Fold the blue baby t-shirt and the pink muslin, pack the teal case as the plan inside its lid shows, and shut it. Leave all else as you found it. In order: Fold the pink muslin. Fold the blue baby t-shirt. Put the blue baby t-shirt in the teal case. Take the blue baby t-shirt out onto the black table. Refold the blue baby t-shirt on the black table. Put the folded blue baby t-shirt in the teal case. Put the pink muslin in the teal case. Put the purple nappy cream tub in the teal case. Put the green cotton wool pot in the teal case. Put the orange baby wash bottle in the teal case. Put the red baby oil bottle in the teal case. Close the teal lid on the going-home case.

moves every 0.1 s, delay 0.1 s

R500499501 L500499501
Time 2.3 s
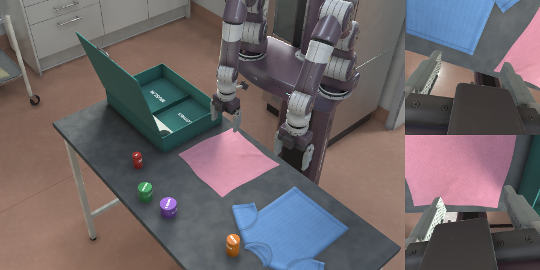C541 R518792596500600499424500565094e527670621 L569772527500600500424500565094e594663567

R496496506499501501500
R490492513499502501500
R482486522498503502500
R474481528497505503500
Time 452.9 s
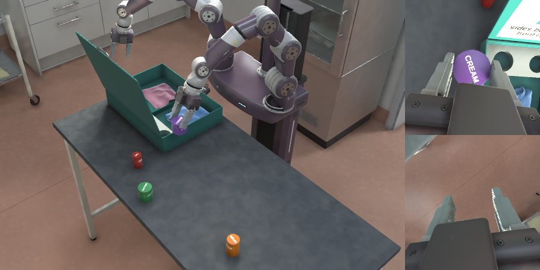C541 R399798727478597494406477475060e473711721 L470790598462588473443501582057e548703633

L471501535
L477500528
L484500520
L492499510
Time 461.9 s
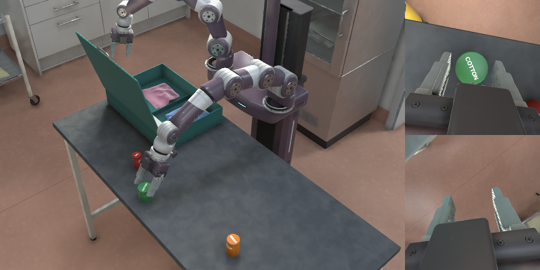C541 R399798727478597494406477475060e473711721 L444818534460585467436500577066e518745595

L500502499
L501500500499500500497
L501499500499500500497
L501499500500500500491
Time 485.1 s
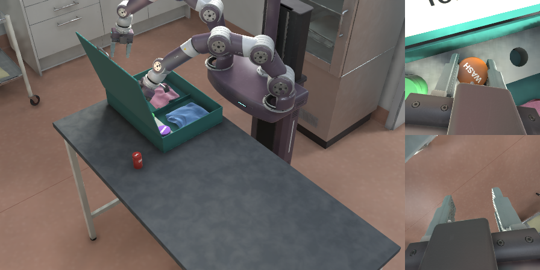C541 R399798727478597494406477475060e473711721 L421817652442580486476500597041e514733651

L502499500500500500509
hold
L501497500
L503492500
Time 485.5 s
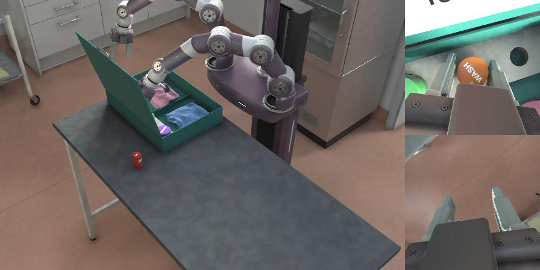C541 R399798727478597494406478475060e473711721 L422816652442580486476500597050e514733651

L506484501
L509475501
L511470501500501499505
L513467501500501498500
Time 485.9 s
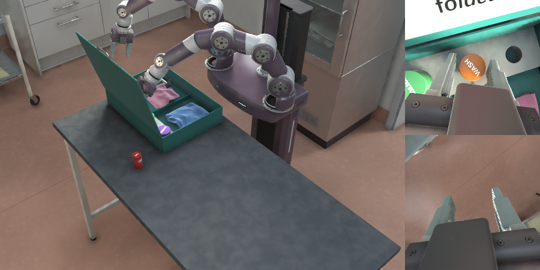C541 R399798727478597494406478475060e473711721 L424808652442580486477500597055e518726650

L514468500500501497500
L512475500501501498500
L509482499
L505490499500500499500
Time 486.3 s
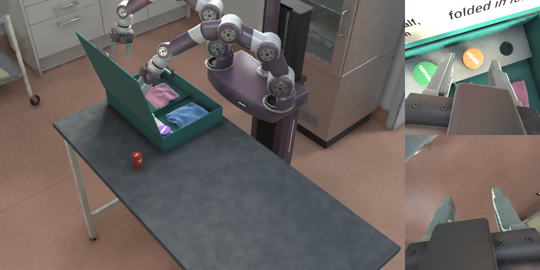C541 R399798727478597494406478475060e473711721 L429797652443582488478500598055e524719649

L502496500500500499500
hold
hold
L509498492500501499500
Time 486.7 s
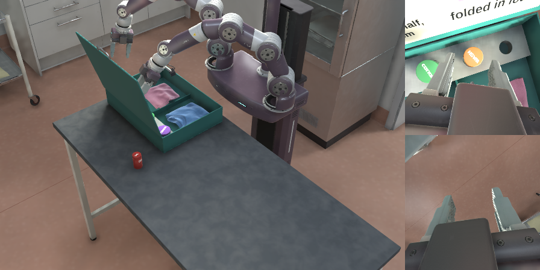C541 R399798727478597494406478475060e473711721 L429797652444582488478500598055e524719649

L517497483500501498500
L525497473501501497500
L530497467501502496500
L533496464501502495500
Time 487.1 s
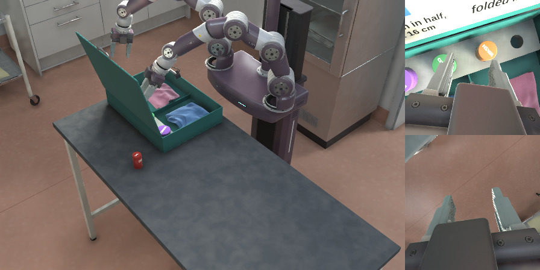C541 R399798727478597494406478475060e473711721 L438796642447584490481500598055e530713644

L533496464501502495500
L533496465501502495500
L533496464500502495500
L532497464500502497500
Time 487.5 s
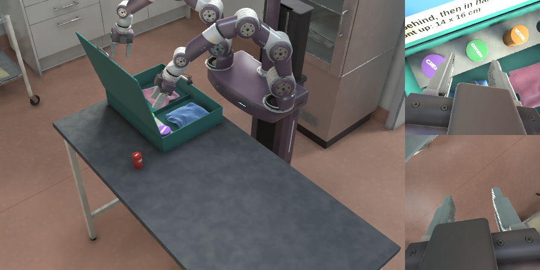C541 R399798727478597494406478475060e473711721 L451794627452587492484500599055e539707638

L531497464500503499500
L531498463500504500500
L531498463500504501500
L530498463499503501500
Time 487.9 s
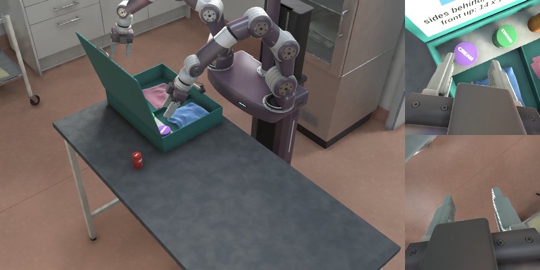C541 R399798727478597494406478475060e473712721 L465793610451587495489499599055e548704632

L529497462499503501500
L525498461499505503500
L520499459500506504500
L516500456500507505500
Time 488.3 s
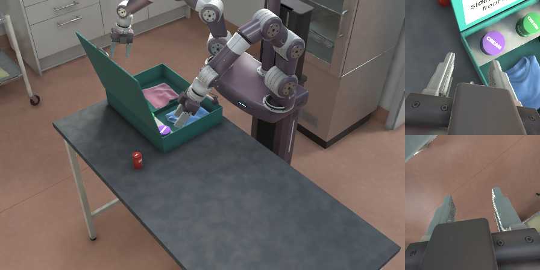C541 R399798727478597494406478475060e473712721 L474792596448585498496499600055e554705628

L513500455499507506500
L511501456499507506500
L508502458499507506500
L499506463500508506500
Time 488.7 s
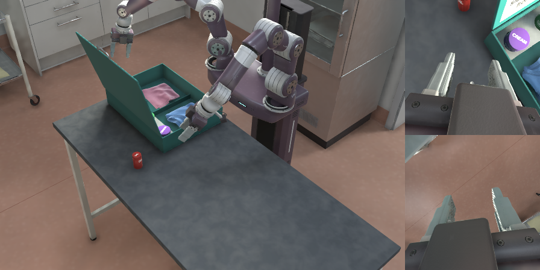C541 R399798727478597494406477475060e473712721 L478793578441581504507499600055e554710618

L488510469500509505500
L476515477500510504500
L467519482500511504500
L463519489500511504500
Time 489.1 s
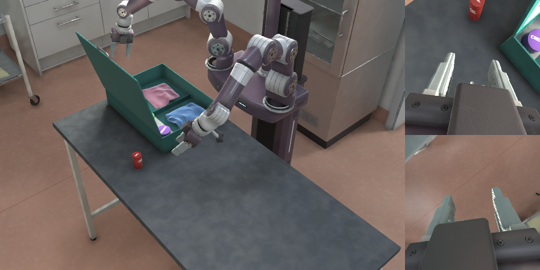C541 R399798727478597494406477475060e473712721 L469800567438577515522499598055e545720605

L462517494500511504500
L461514502500508503500
L460512510500506502500
L459509516500505501500
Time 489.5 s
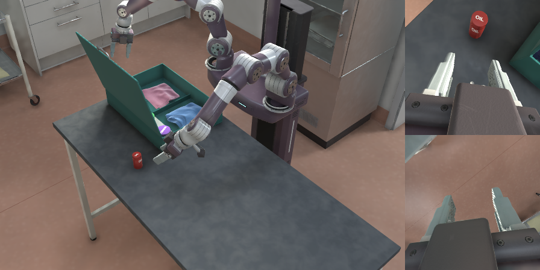C541 R399798727478597495406477475060e473711721 L453806567438575524535499594055e533732598

L460507520500504501500
L468505518500503501500
L477503514500502501500
L488500507
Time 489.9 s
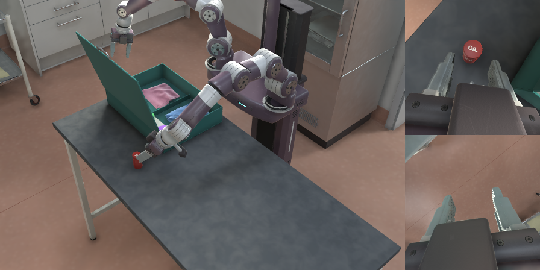C541 R399798727478597494406477475060e473711721 L439809573439575527540499592055e524739598

L496499503
hold
hold
L499502501
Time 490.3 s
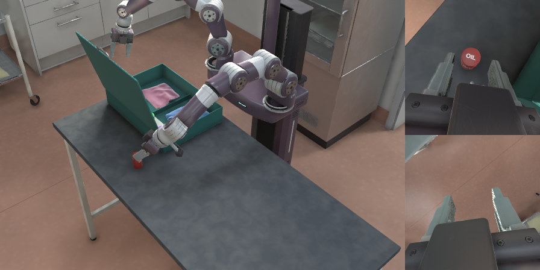C541 R399798727478597494406477475060e473711721 L438809574439574527540500592055e524739599

L496506501500500500497
L494510502
L493513502
L492514502
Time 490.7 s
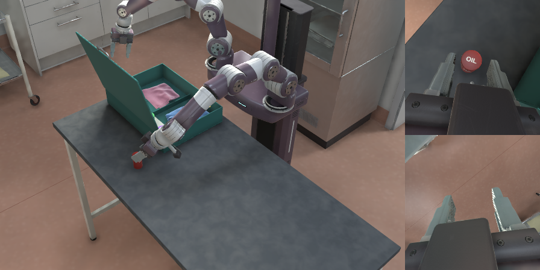C541 R399798727478597494406477475060e473711721 L435814575439575527540499592052e521743598

L492513502
L493510502
L496507502499500501497
hold
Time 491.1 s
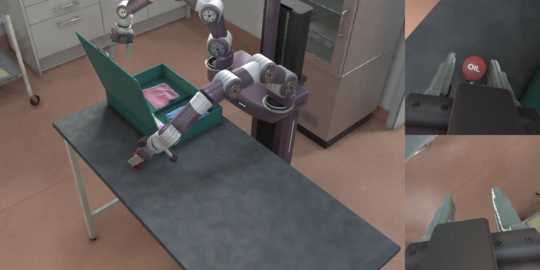C541 R399798727478597494406478475060e473711721 L432819576439574527540500592049e519747598

L501499500500500500500
hold
L501499500500500500490
hold
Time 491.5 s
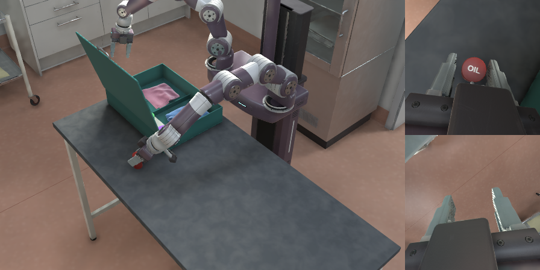C541 R399798727478597494406477475060e473711721 L432819576439575527540500592039e519748598

hold
L502499500500500500492
hold
L501499499500500500490
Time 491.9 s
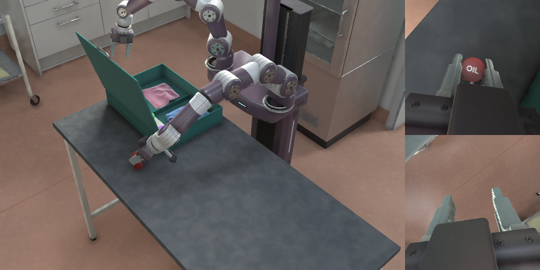C541 R399798727478597494406478475060e473711721 L432819576439575527540500592033e519748598

L501499500500500500490
L501499500500500500490
hold
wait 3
L506492495
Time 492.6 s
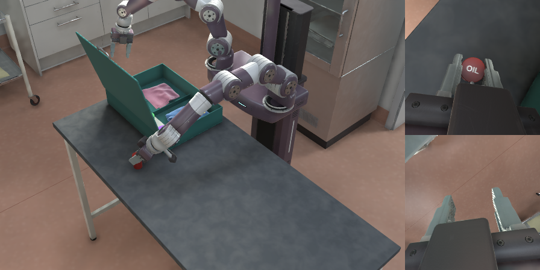C541 R399798727478597494406478475060e473711721 L432819576439575527540500592033e519748598

L512484490
L521478485500498501500
L529477482500497500500
L535477481500497500500
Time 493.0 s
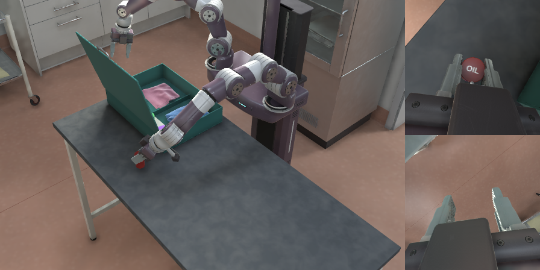C541 R399798727478597494406478475060e473711721 L438813571438574525538500592033e524741597

L537479483500497500500
L537480490501495500500
L538479498501494499500
L539479505500493499500
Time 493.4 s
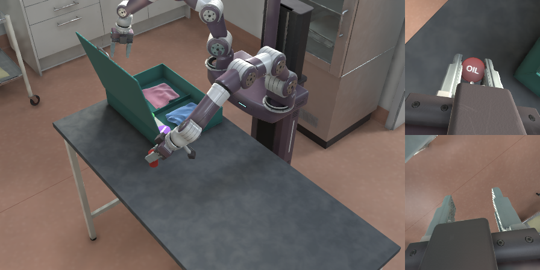C541 R399798727478597494406478475060e473711721 L453804566436574522532500595033e535729599

L540479510500493499500
L539480511500493499500
L537480512501493499500
L532482516501493499500
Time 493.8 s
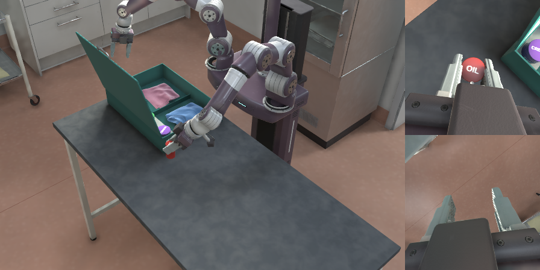C541 R399798727478597494406478475060e473711721 L469795569434574514521501598033e548717608

L525484523500494499500
L513487531500495500500
L502488537501496500500
L495490541501497500500
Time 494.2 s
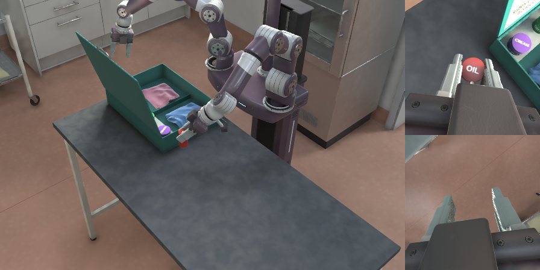C541 R399798727478597494406478475060e473712721 L477789580433574508512501599033e556710621

L492491543501498500500
L490493542501498500500
L486494541
L481495539500499500500
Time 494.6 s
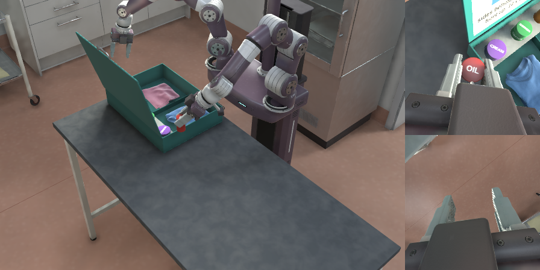C541 R399798727478597494406478475060e473712721 L472786597433574505508500600033e559707630

L477497537
L474498536
L472498536
L472499535
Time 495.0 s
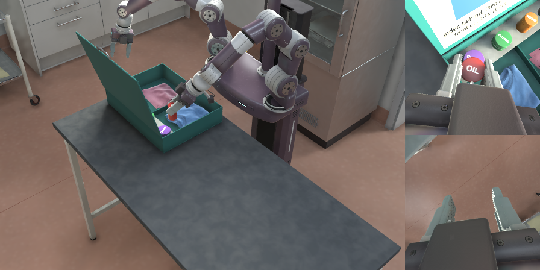C541 R399798727478597495406477475060e473712721 L462785612434575504507501600033e555706633

L472499535
L472498535
L473498535
L472499535501500500500
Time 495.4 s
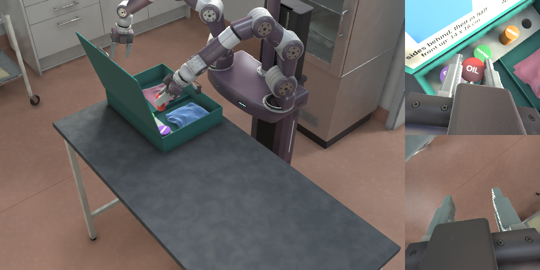C541 R399798727478597495406477475060e473711721 L449786627434575504508501600033e545705636

L472500534501499500500
L473502531500497501500
L475503529500495501500
L475503529500494501500
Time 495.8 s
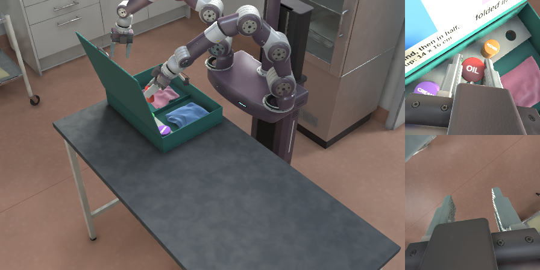C541 R399798727478597495406477475060e473711721 L438787640434575503505500600033e534706641

L473503531500493501500
L472504532500493501500
L471505532500493501500
L471505531500494501500
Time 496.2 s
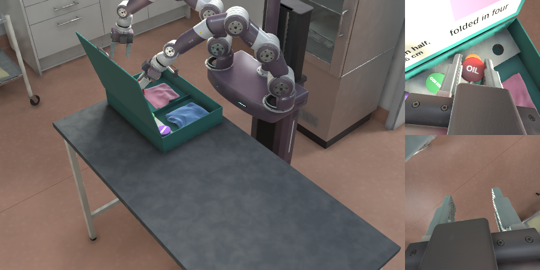C541 R399798727478597495406477475060e473711721 L426789654434575497495500600033e524714649

L471506531500494501500
L473510527500493501500
L475516523500493501500
L479524516500494501500
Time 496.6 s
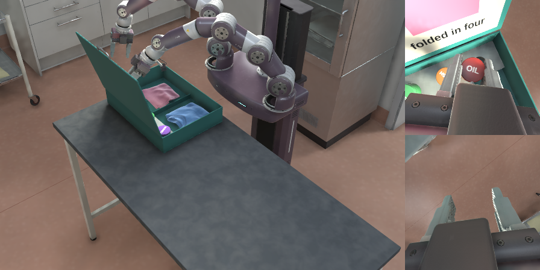C541 R399798727478597495406477475060e473711721 L414793666435575490485500599033e514726657

L484533510500496501500
L490532504
L496526501500499501500
L500516499
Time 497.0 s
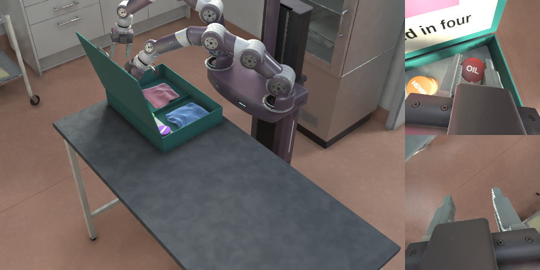C541 R399798727478597494406477475060e473711721 L407806670435575487480500598033e508737660

hold
L502500499
hold
hold
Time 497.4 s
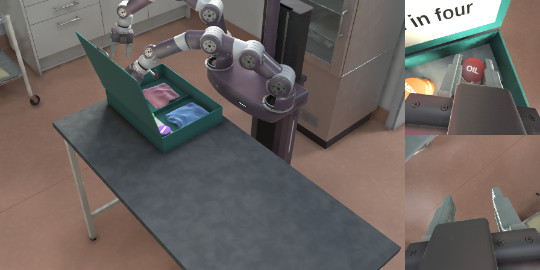C541 R399798727478597494406478475060e473711721 L407809670435574487480500598033e507738660

hold
L501500500
L500502501
L500504501
L501506500
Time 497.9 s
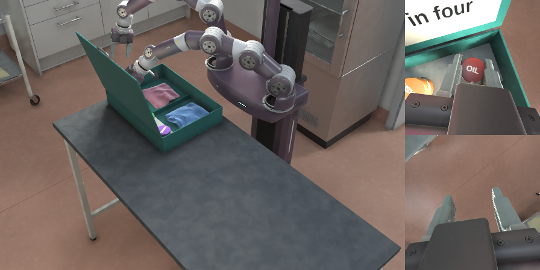C541 R399798727478597494406478475060e473711721 L407810670435575486480500598033e507739661

L502505500
L502503500
hold
L501500500
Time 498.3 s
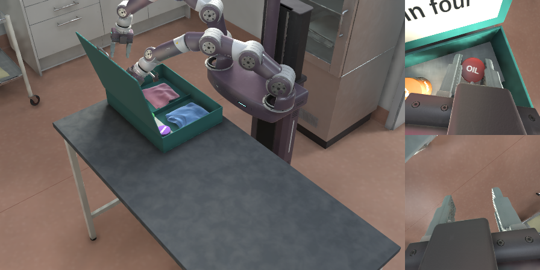C541 R399798727478597494406478475060e473711721 L407812670435574486480500598033e506740661

hold
hold
L502500500
L502502500
L502505500
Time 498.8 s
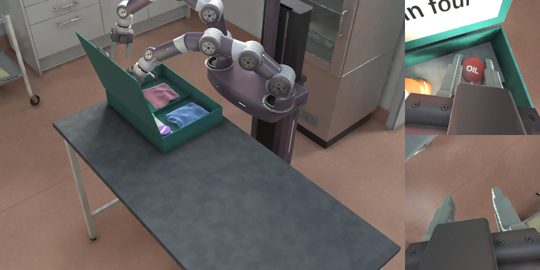C541 R399798727478597494406478475060e473711721 L407813670435575486480500598033e506741661

L501506500
L501506500
L502505499
L502505499
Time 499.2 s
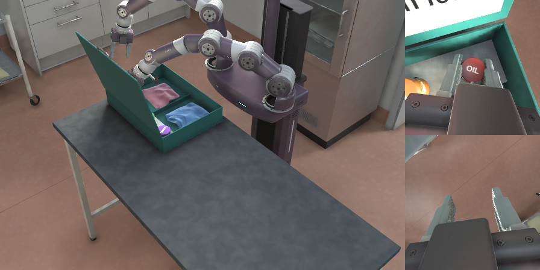C541 R399798727478597494406478475060e473711721 L407816670435575487480500598033e506742661

L501503500
L501501500
hold
hold
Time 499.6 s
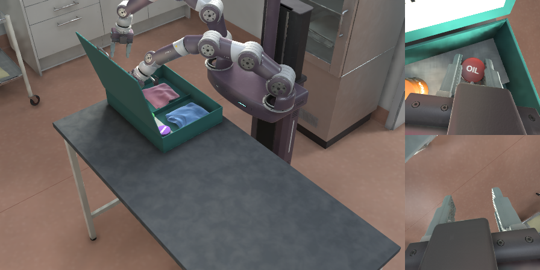C541 R399798727478597494406477475060e473711721 L407817670435574487480500598033e505743661

L502500500500500500510
L502499500500500500505
hold
hold
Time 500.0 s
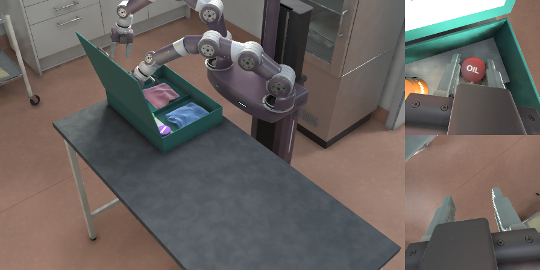C541 R399798727478597494406478475060e473711721 L407817670435574487480500598038e505743661

L501498500500500500504
hold
hold
L502499499
L503496500
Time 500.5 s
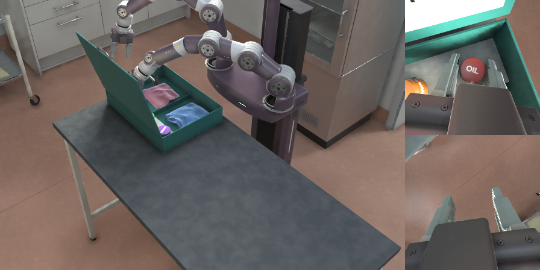C541 R399798727478597494406478475060e473711721 L407817670435575486480500598042e505743661

L505491500
L507484501
L509478501
L510475501500500499504
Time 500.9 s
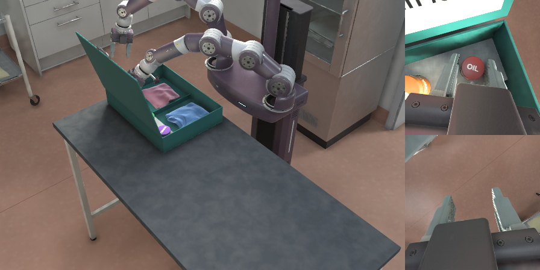C541 R399798727478597494406478475060e473711721 L408812670435574487480500598042e508738661

L512475501501501497500
L513475500501502496503
L513475499501502495500
L512478500501502495500
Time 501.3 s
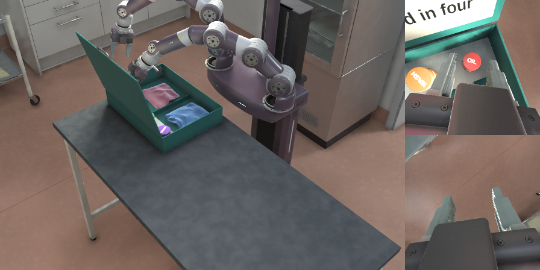C541 R399798727478597494406478475060e473711721 L413802671437577488482500598049e512730659

L509483500501502496500
L506489500
L503495499500500499500
hold
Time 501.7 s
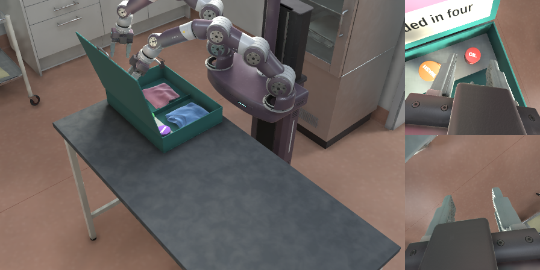C541 R399798727478597494406478475060e473711721 L416796671441580490484500599049e514726658

hold
hold
R501498499499504500500 L507498496500500499503
R500498498497509501500 L512497491500500499507
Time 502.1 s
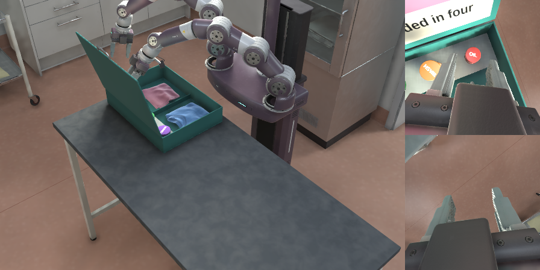C541 R399798727478597494405477477060e473711721 L416796670441580490484500599050e514726658

R499498496496513501500 L518497486500500498500
R499498495495515501497 L522497482500500497504
R499497495495516501500 L524496481501500497500
R499497495495517501500 L524496482501500497504
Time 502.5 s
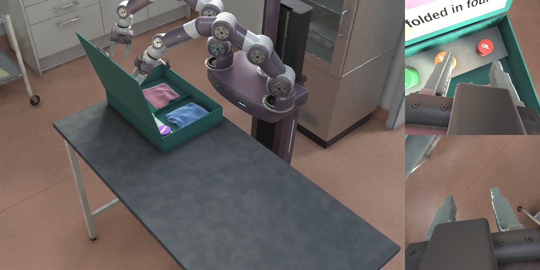C541 R398798725476597493403476499057e474711721 L424795664444582491484500599060e520719654

R498497495494517501500 L524497481500500496500
R498498495494517501500 L523497481500500496504
R498498496494516500500 L523497481500499496500
R499497495494516500500 L524496482500500496504
